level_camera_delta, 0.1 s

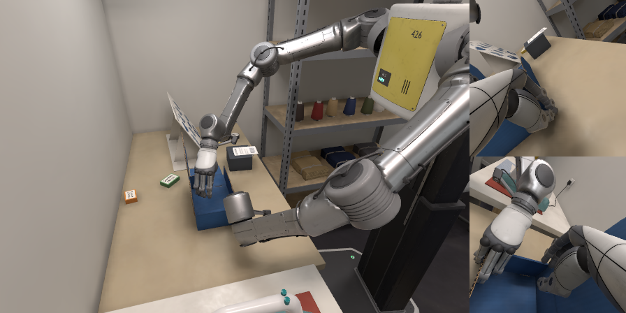R -94 571 721, -4 99 -16, -16 -17 -97, 27, tips 15 29 135, 25 72 136, 6 72 135, -11 72 131. L 13 678 684, -1 99 13, 9 13 -99, 4, tips 19 -51 131, 26 -54 135, 4 -88 137, -12 -66 132. Base. Camera 700, 0 51 86, 100 0 0

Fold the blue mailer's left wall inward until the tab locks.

R503519480500492501501t500500500m500500500r500500500 L500500500500500500496t506472483i490528483m502500500r500515493 B500500500
